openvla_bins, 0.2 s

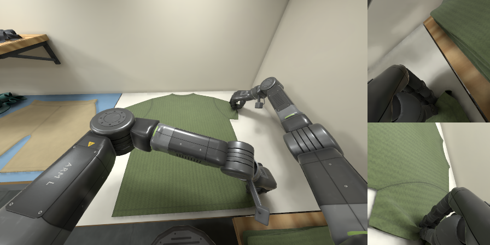R 307 -89 742, 6 50 86, -87 -40 30, 0, tips 14 39 125, 21 49 125, 6 50 126, -12 47 122, -28 49 109. L 231 231 416, 1 71 70, -100 5 -4, 0, tips 15 -39 125, 21 -53 126, 3 -51 126, -13 -48 122, -28 -49 109. Base. Head -3 35. Camera 472, 1 -71 -70

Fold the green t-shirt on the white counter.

128 127 127 128 129 127 0 128 128 128 128 128 128 128 128 128 128 128 128 128 128 128 128 127 128 128 129 127 0 128 128 128 128 128 128 128 128 128 128 128 128 128 128 128 128 128 128 128 128
